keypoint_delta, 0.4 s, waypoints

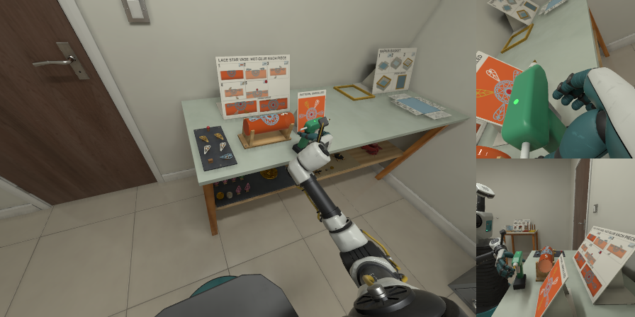R 335 405 533, -13 37 92, 99 4 12, 79, tips 16 -3 124, 21 91 125, 4 91 125, -13 91 121, -28 93 108. Base. Camera 506, 4 74 68, 100 -6 0

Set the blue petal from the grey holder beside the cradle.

R503485478504501501495501500t500505500i500500500m500500500r500500500l500501500 B500500500
